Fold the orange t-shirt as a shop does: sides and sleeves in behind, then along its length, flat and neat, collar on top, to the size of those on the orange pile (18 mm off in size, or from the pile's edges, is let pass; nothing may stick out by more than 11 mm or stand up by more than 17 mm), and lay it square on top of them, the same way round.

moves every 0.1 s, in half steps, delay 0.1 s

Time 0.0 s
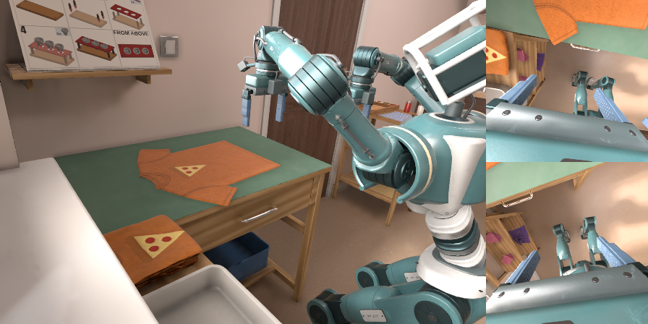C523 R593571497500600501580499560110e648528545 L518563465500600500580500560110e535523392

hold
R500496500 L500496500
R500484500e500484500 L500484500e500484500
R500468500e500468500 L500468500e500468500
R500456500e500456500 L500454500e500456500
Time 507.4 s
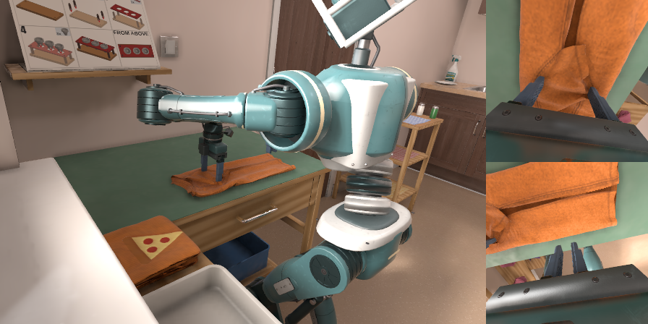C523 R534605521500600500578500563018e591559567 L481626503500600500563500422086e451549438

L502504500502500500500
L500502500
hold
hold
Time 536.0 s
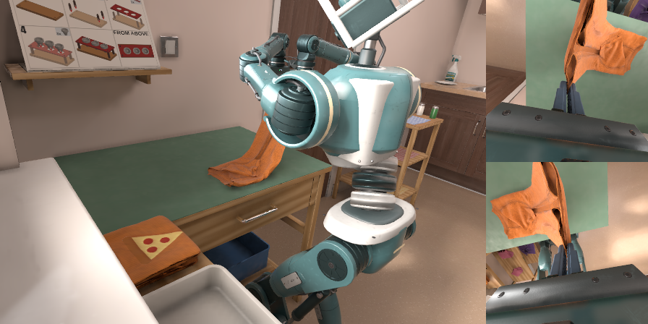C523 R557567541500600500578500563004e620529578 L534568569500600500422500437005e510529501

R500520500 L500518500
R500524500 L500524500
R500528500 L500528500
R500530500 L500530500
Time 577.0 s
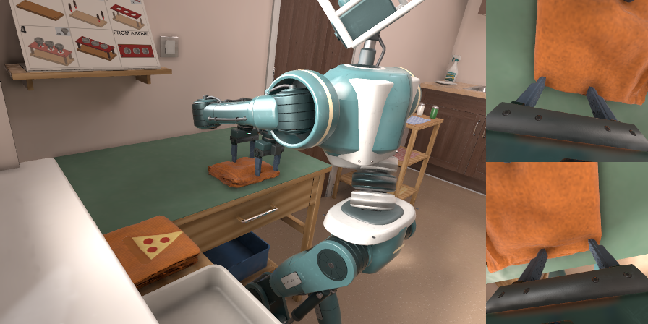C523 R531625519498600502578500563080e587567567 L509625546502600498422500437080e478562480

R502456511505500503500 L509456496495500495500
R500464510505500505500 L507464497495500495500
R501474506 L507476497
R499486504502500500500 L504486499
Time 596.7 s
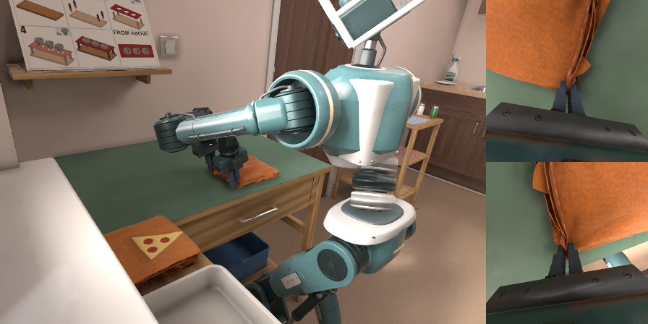C523 R502629495519597516575475560008e552566529 L480629524519597515425525439006e460567442

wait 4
R500502498498498502500 L499504496
R500496500 L499498496498500502500
R498488500497500503500 L498492498497500503500
R498480500495500503500 L498484498497500503500
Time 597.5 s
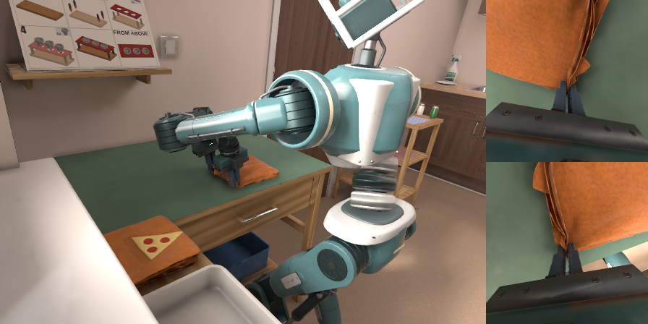C523 R502628495519597516575475561007e552566530 L480629524519597515425524439005e460567442

R500474500495500503500 L500474500497500503500
R500468500495500503500 L500468500497500503500
R500466500497500503500 L500466500497500503500
R500466500497500503500 L498466500497500503500
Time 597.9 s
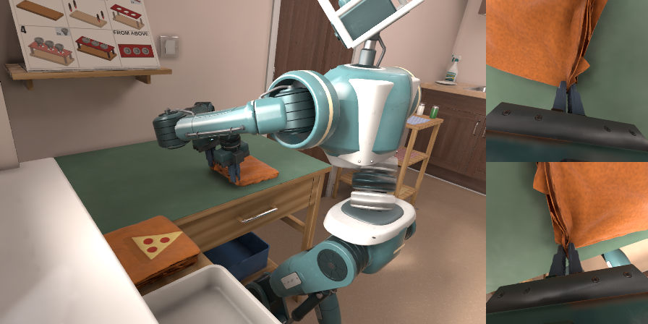C523 R502623495517598513576479562007e553564533 L480624524516598513424521438005e459564443

R502470498497500503500 L500470500497500503500
R502474500497500503500 L500476500497500503500
R500482500498500502500 L500482500
R500488500498500502500 L500488500
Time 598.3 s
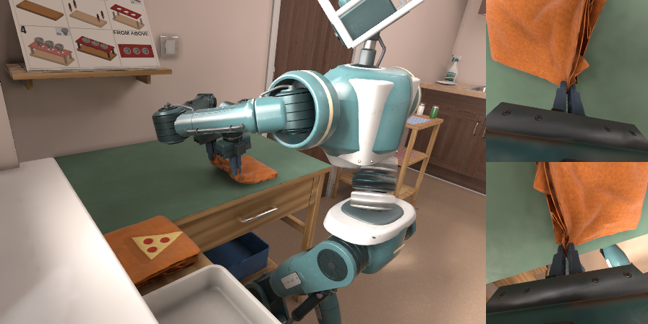C523 R503616495514598511576482562007e553562536 L480617524514598511424518438005e459561444

R500494500 L500494500
R500498500
hold
hold
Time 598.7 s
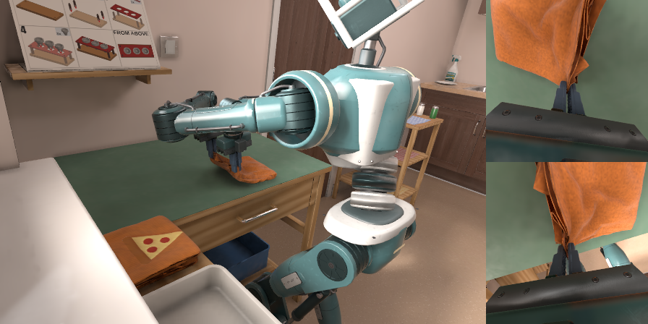C523 R502615495513599510576484562007e554561536 L480616524514598511424517438005e459561444

hold
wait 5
R502492502500500502500 L502492500497500503500
R505484505497500503500 L505484503497500505500
R509474508495500505500e511488525 L510474508495502505500
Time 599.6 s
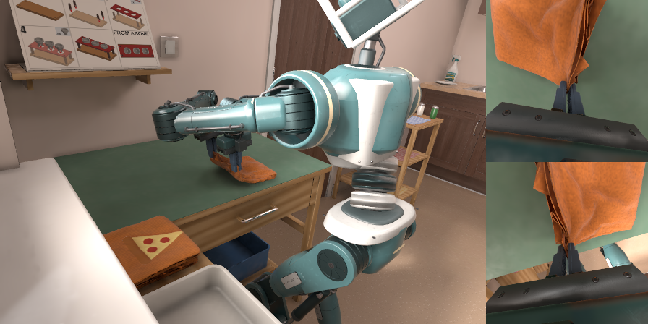C523 R503614495512599510577485562007e554561537 L480615524512599510423516438005e459560445

R510468508494502507500e512472531 L512466511494502507500
R514458511494502509500e518462541 L516458514492500510500
R519454514492502509500e523470544 L519452514491500512500
R521452517492502510500e529482545 L521450517491502512500
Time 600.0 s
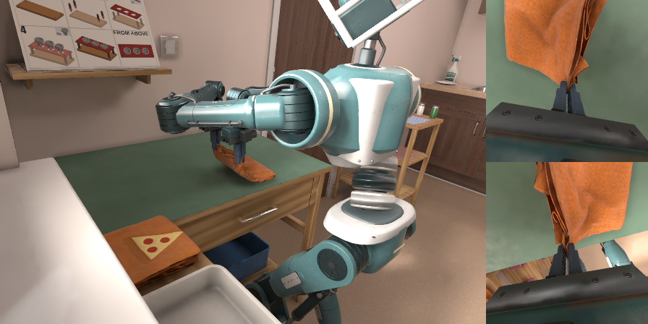C523 R505606497506600505578492562007e557556543 L483607526506600505422508438005e460557450

R522454519492502510500e532486544 L523452517491502512500
R522454519492500510500 L525454518492500510500
R524456520492500510500 L524456520492500510500
R524458520492500509500 L526456520492500510500
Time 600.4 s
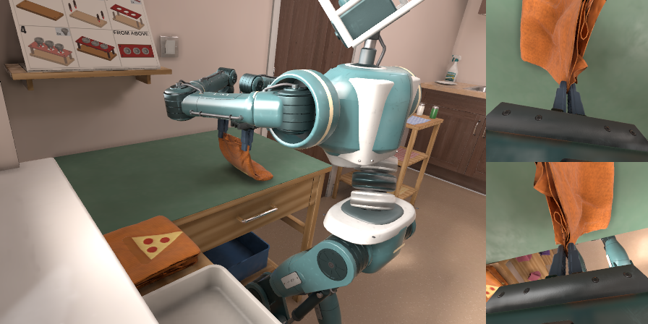C523 R510596501498600499578502562007e563553552 L488597530498600499421498438005e462551460

R526460520492500509500 L528458522492500510500e521456545
R528460522492500509500e522498519 L528460522492500509500e526444542
R530462523494500509500e538492533 L528462522494500509500e530444543
R526468520494500509500 L526468520494500509500e529450537
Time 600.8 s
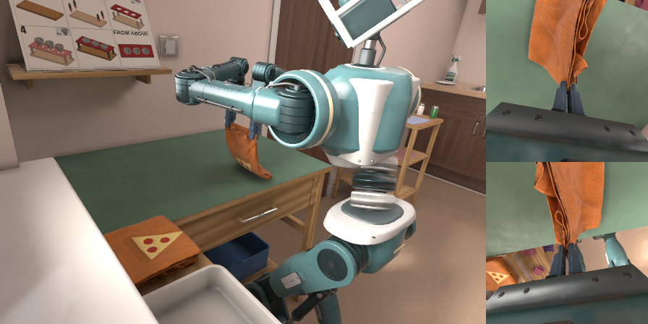C523 R516587506492599493578510562007e570552560 L493588535491599493422489439005e467542470

R523474517494500507500 L523474517494500507500e526464530
R516482514495500505500 L518482512497500505500e520474521
R510488510 L512488509497500503500e516480514
R505492505
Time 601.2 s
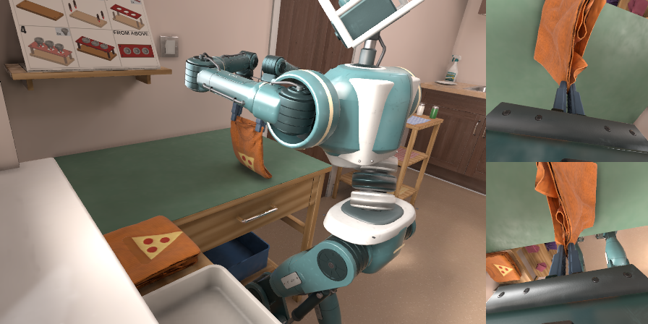C523 R520583509487599490578517561007e577550565 L498583538486598489423483439005e473534476

hold
L500500500
hold
hold
hold
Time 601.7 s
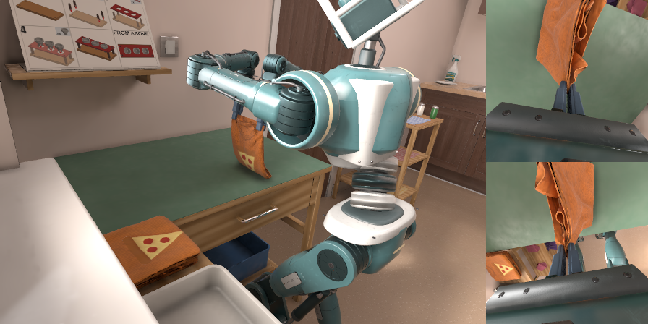C523 R521582510487599490578517561007e578550566 L498583539486598489423482439005e474532477

R500500500500500502500
hold
hold
R500496498 L500496500
R500490500500498498500 L500490500500498498500
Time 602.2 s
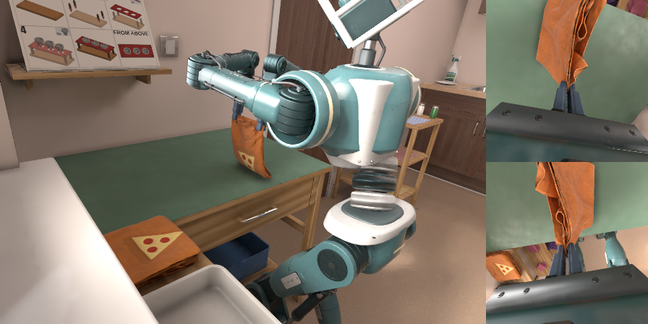C523 R521582510486599490577517561007e578550566 L498583539486598489423482439005e474532477

R502482500 L500482500502498498500e499486496
R502476500503498497500 L500476500503498497500e498478491
R504472501503498497500e494464499 L502472500503498497500e500470490
R504470501503496497500e500450500 L502470500503496495500e500472490
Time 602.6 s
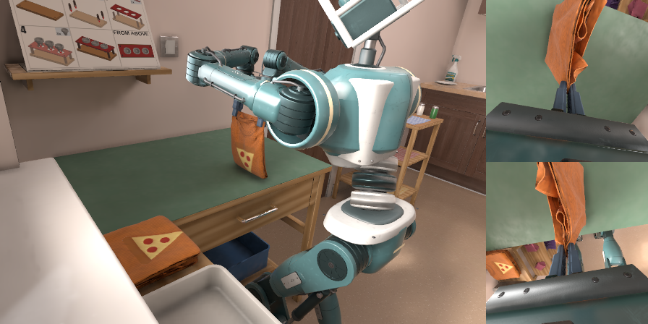C523 R521578510489599491577515562007e577548565 L499579539488599490423485438005e474529476

R505470503503496497500e502452500 L502470500505496495500
R505472503503496497500e500460498 L502472500505496495500
R507478506503496495500e502464498 L500476500503496495500
R507482506503496495500e502470498 L500480502503496495500
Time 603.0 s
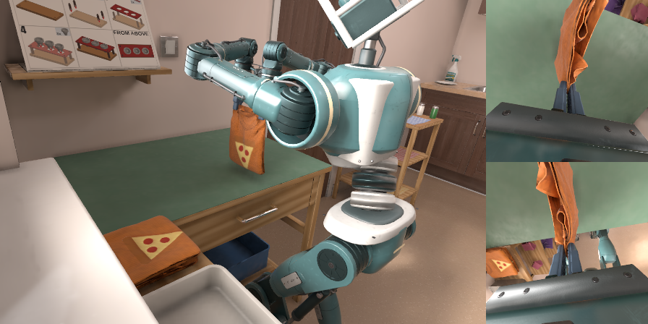C523 R522572510491599493575511565007e577538565 L499573539492599493424490435005e473525474

R509488506503494497500e502480498 L502488502503494497500
R509492508502490498500 L502492500503490497500
R514496513502484498500 L502496500502484498500
R517496516502480498500e520484510 L502498500502480498500
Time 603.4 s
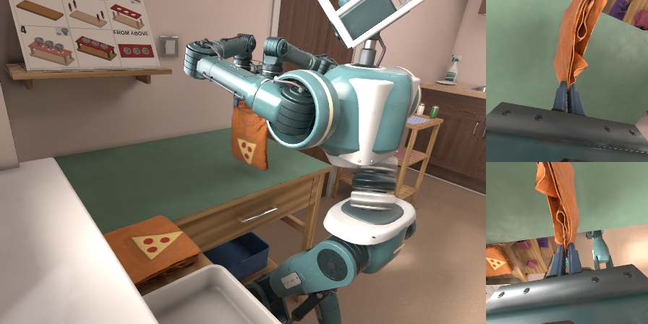C523 R524569512494600494572508569007e578534566 L499570539495600495428493431005e473524473

R520498521502478500500e530478515 L504498501502478500500
R522498523500478500500e530486515 L502498498502478500500
R523498525500478498500 L502498498500478500500
R523498525500478498500 L502498500500478498500
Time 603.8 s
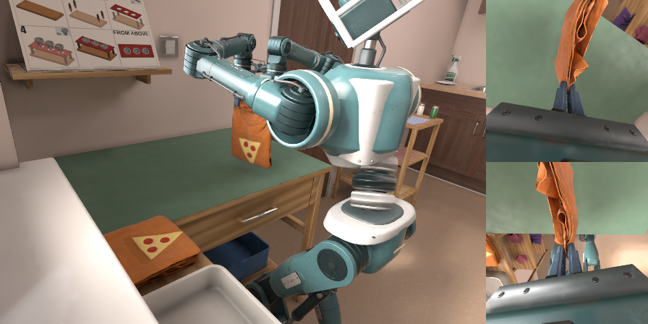C523 R528569516496600494560507580007e583531568 L500570539496600496440494420005e473524473

R523498525500476500500 L504498501500478500500
R521498525502476500500 L504498499500478500500
R519498525502478500500 L507498497502478500500
R518498522502478500500e527492510 L505498497502476500500
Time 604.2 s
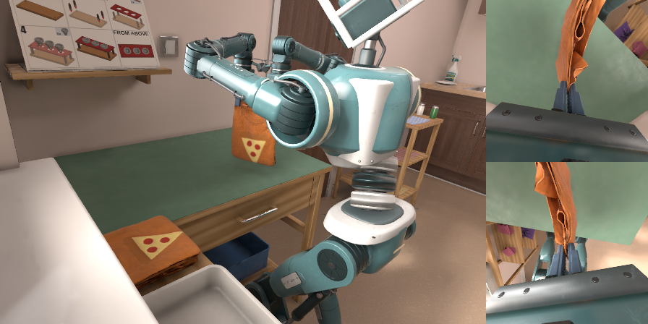C523 R533569522497600495546506589007e589533571 L500569539497600495454494412005e473524473

R518498522500478498500e529480508 L505498497500476500500
R515498524500478498500e527484508 L507496497500478498500
R515498526500478500500 L509496498502478498500
R515498524502476500500 L507498497502478500500
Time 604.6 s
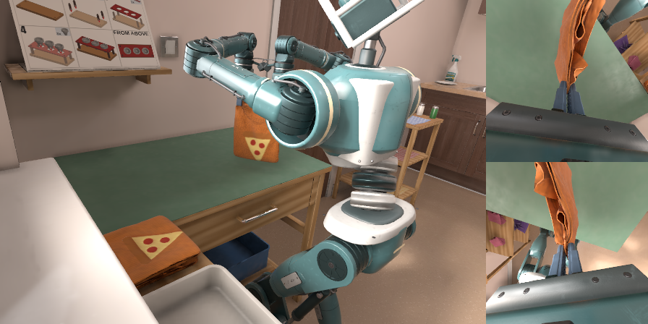C523 R537568527498600495531506595007e595530573 L502569538499600495469495405005e473523473

R515498524502476500500 L507498495500478500500
R515498526502478500500 L509498496500478500500
R513498525500478500500e523494505 L509498498500478500500
R513496525500478500500e528482504 L511498498502478500500
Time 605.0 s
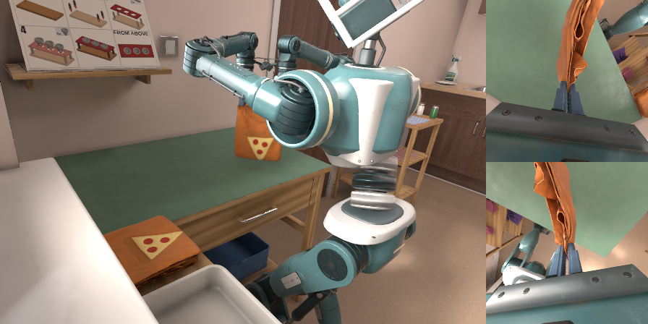C523 R540568532499600496515505599007e599532575 L503568537499600496485496401005e473523472

R513496525502478500500e526486504 L511498496502478500500
R513498525502478500500e522498505 L511498496502478500500
R511500525502478500500 L511498496500476500500
R509498524500478500500 L511498496500476500500
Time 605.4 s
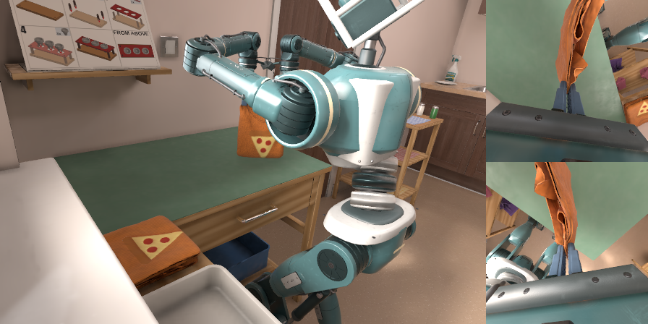C523 R543567537500600496498504600007e605530576 L506568537500600497501497400005e473522472

R511498525500478500500 L513498495500478500500
R511498525502476500500e522494503 L513498497502478500500
R509498524502476500500e522482501 L515498497502478500500e503488497
R507496524502478500500e518486500 L515498497502478500500
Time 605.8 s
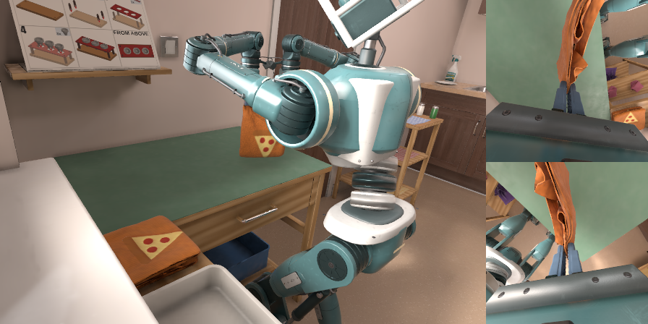C523 R545567542500600497482503598007e609530577 L508568536500600497518497402005e473521472

R507496524502478500500e516498501 L515496497500478500500
R509498524502478500500e516506503 L515498497500478498500
R507498524500478500500e514506503 L515498497502478500500
R507498524500478500500 L517498497502478500500
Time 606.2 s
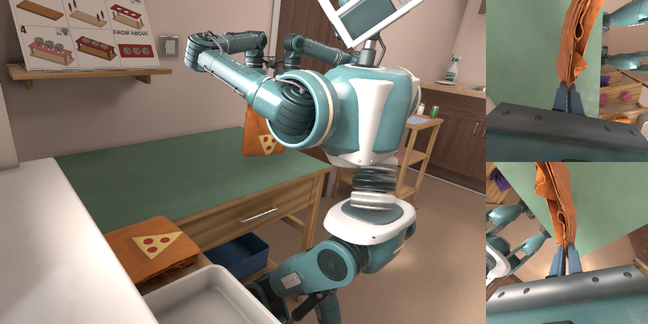C523 R546566548500600497466503594007e613529577 L512567535501600498534498406005e474519472

R505498524502478500500 L519498498500478500500
R505498524502478500500 L519496498500476500500
R505498524502476500500e513490499 L517498497502476500500
R505498524502476500500e517482497 L519498498502478500500
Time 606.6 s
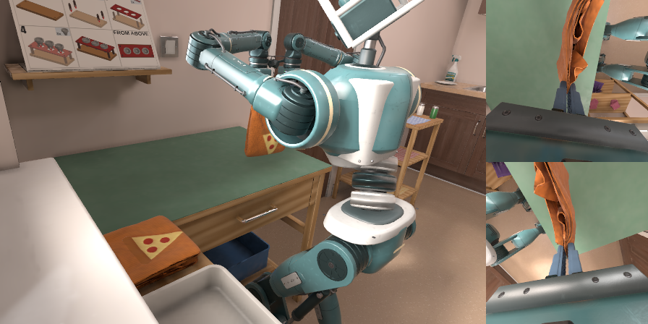C523 R548566553501600498451502587007e615530578 L516566535501600498549498413005e475518473

R503496523502478500500e513488499 L519498498500478500500
R504498521500478500500e508498500 L521498498500478500500
R502498521500478500500 L520498500502478500500
R502498521500478502500 L520498500502478500500
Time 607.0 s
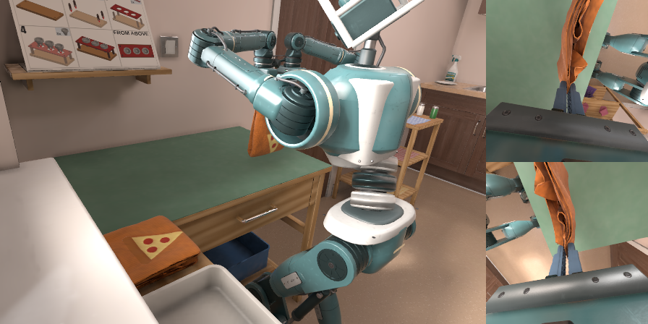C523 R548566557501600499437502578007e618528577 L520566534501600499563499422005e476516474

R502496521502478502500 L520498500502478500500
R502498521502478500500 L520498500500478500500
R502498521502476500500 L522498501500478500500
R502498519500478500500 L522498501500478500500
